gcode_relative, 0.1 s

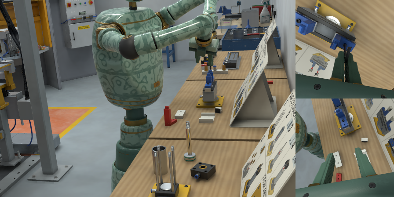R 493 -193 258, -26 56 -79, 97 15 -21, 42. L 411 88 185, 1 -1 -100, -51 86 -1, 5. Base. Camera 1147 -1761 610, -49 82 -28, 87 49 -9

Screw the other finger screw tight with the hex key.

T2 G91 G1 X0.0 Y-1.1 Z0.0 A0.3 B0.3 C-12.0 S0.0
